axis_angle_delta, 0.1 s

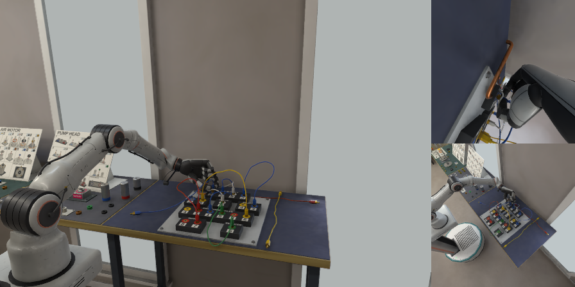R 747 -306 900, -51 -78 -36, 85 -52 -7, 0, tips 23 53 155, 26 79 158, 9 63 92, -14 60 81, -31 58 74. Base. Camera -541 -717 1477, 92 28 -26, 29 -96 -2

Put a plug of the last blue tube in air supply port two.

position: -0.1 0.1 0.1; rotation: 0.85 -0.51 -0.12 2.1; gripper: 0.5; thumb: 0.1 -0.8 0.0; index: -0.1 0.9 -0.1; middle: 0.0 -0.1 1.0; ring: 0.0 -0.2 1.1; little: 0.1 -0.3 0.8
base: 0.0 0.0 0.0
